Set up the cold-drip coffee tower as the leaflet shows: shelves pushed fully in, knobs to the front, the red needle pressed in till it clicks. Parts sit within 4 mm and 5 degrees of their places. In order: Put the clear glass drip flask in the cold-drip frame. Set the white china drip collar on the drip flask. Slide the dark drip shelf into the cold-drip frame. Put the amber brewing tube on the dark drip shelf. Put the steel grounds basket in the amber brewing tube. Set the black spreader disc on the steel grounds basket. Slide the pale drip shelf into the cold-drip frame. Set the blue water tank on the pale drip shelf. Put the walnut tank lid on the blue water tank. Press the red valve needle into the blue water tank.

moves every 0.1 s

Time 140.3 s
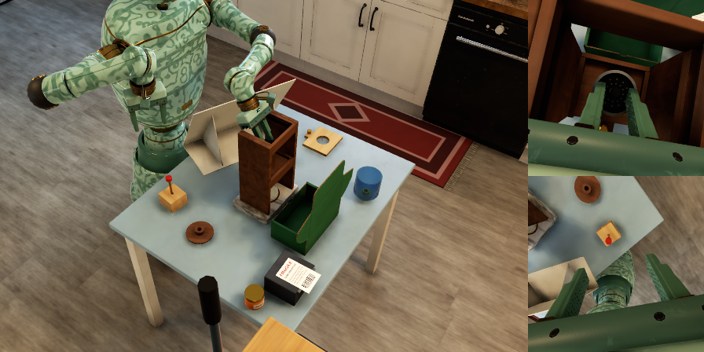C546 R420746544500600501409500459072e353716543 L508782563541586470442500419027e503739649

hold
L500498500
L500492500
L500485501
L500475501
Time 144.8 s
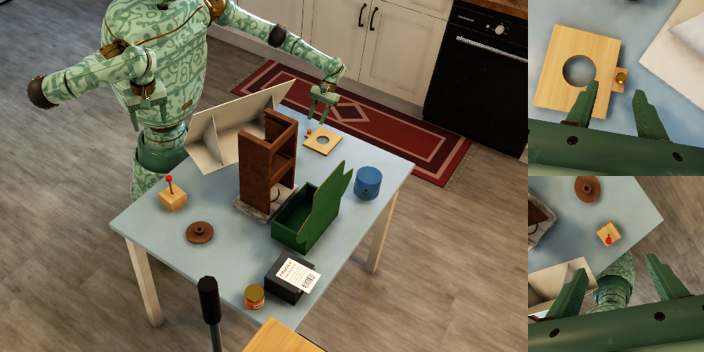C546 R420746544500600500409500459072e353716543 L556835653468584456419500558044e519780724

L487516491
L488516491
L491514492
L495512493
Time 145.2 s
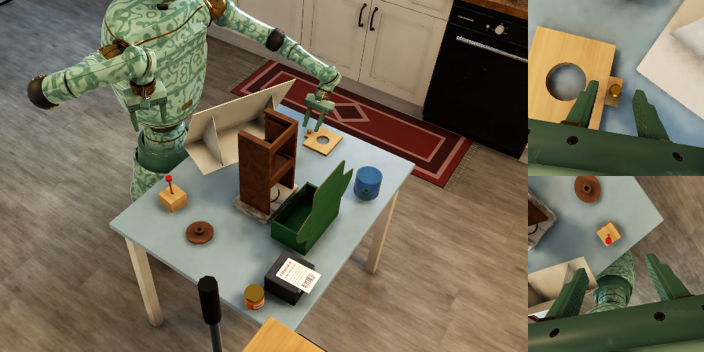C546 R420746544500600500409500459072e353716543 L551842650468584456419499558044e517784722

L495511494
L497507497
L499502499
hold
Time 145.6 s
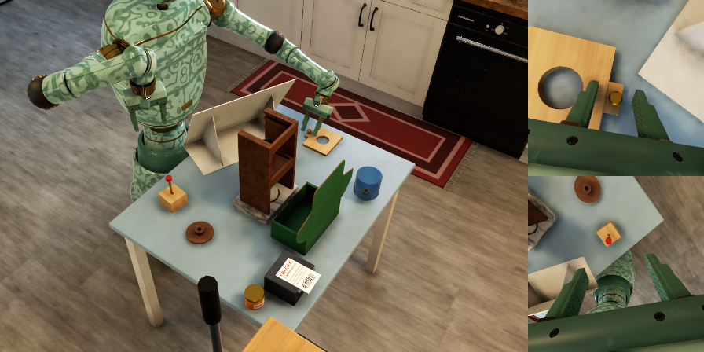C546 R420746544500600500409500459072e353716543 L550845648468584456419499558044e516786721

L500499500500500500460
L499499500500500500460
L499499500500500500471
hold
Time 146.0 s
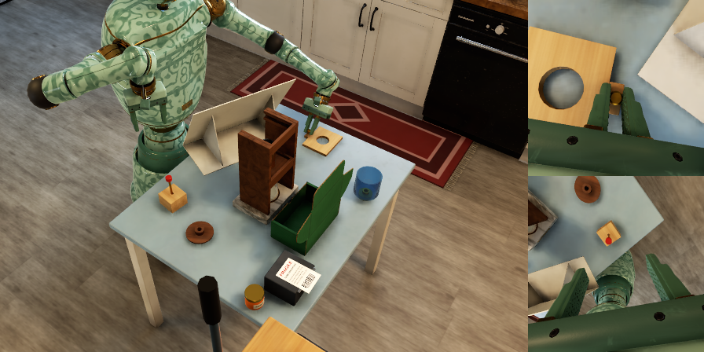C546 R420746544500600500409500459072e353716543 L550845648468584456419499558015e516786721

hold
hold
L500491500
L500482500
L500472501
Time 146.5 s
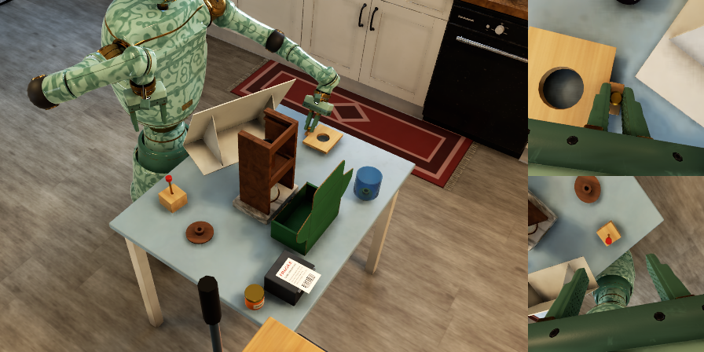C546 R420746544500600501409500459072e353716543 L550840648468584456419499558015e516784722

L500466501
L500459501
L500456500
L500451500
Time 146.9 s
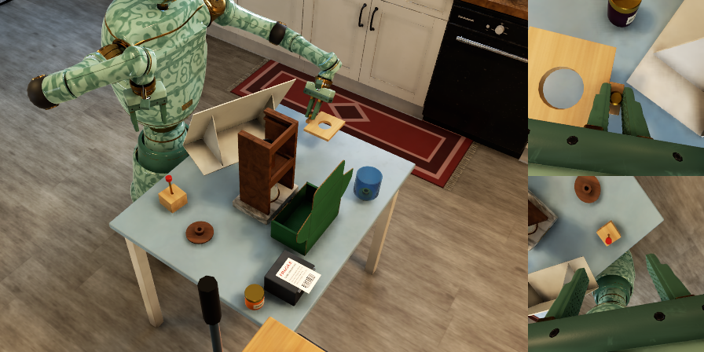C546 R420746544500600501409500459072e353716543 L550823648468584456419499558015e519778726

L500447501
L499444501
L499444500
L500444500
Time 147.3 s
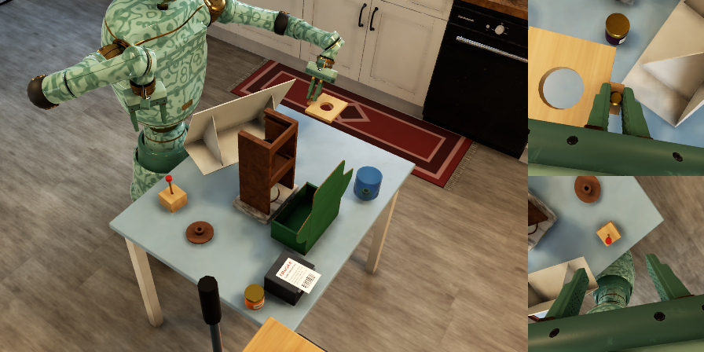C546 R420746544500600500409500459072e353716543 L550800648468584456418499558015e524768728

L500444500500501500500
L500444501
L499444500
L496444499
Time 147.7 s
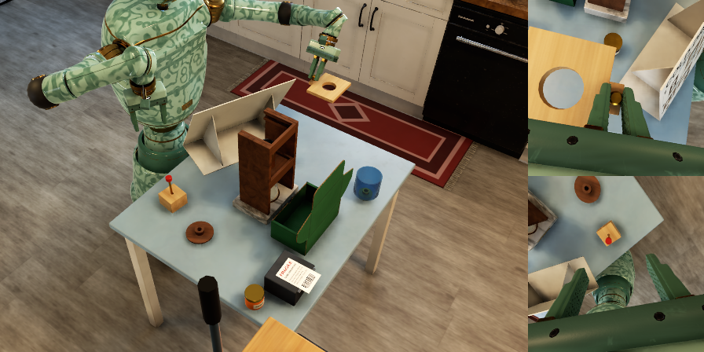C546 R420746544500600500409500459072e353716543 L550777648468584456419499558015e528757727

L491446496
L481451492
L471458488499499500500
L462471483
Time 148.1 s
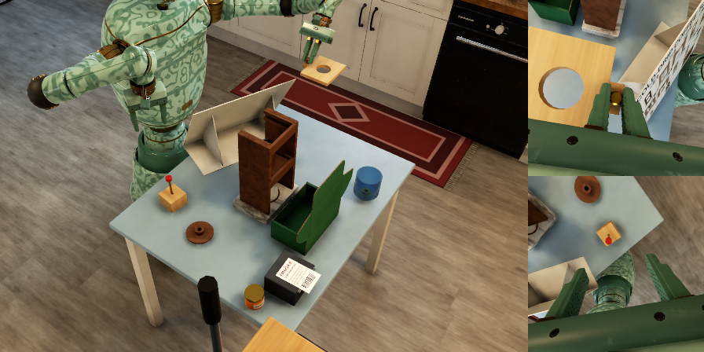C546 R420746544500600500409500459072e353716543 L541758644469584456418500557015e530747725

L455483480500499500500
L451492478500499501500
L449497478499498501500
L449499478
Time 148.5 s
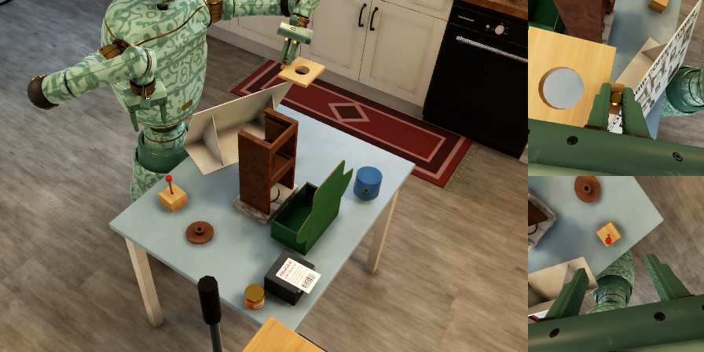C546 R420746544500600501409500459072e353716543 L520755635470584455416500555015e530745722

L449500478500499500500e503503480
L450500478500498500500
L450500477
L451500475499499501500
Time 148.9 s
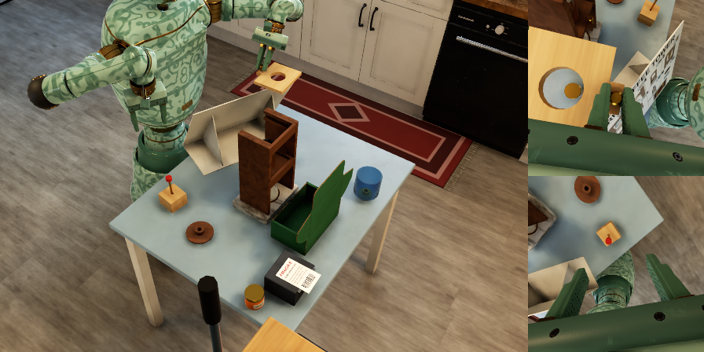C546 R420746544500600500409500459072e353717543 L499755626471584455415499553015e531745713

L454502472499499501500
L460504470
L467506469499499500500e495503460
L473508468
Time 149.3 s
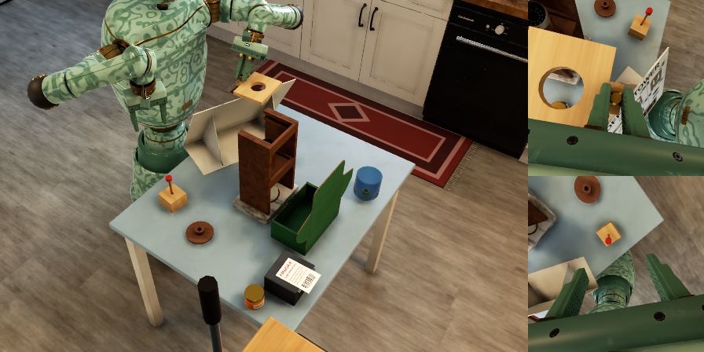C546 R420746544500600500409500459072e353716543 L484758613471584454415499552015e530744697

L477509467
L479510466
L480510466
L480510466
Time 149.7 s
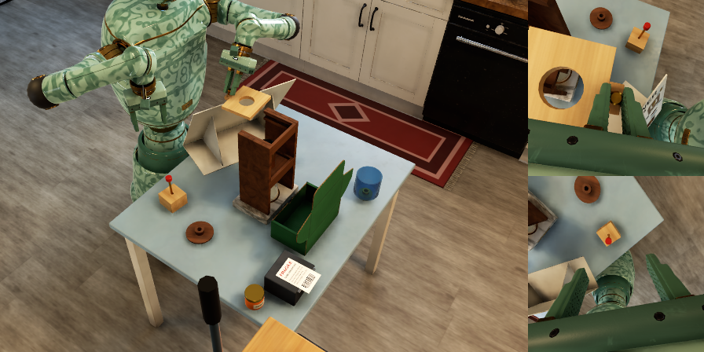C546 R420746544500600500409500459072e353716543 L475762599471584454415499552015e526745681

L480509467
L484507472e486507472
L489505480
L495503490
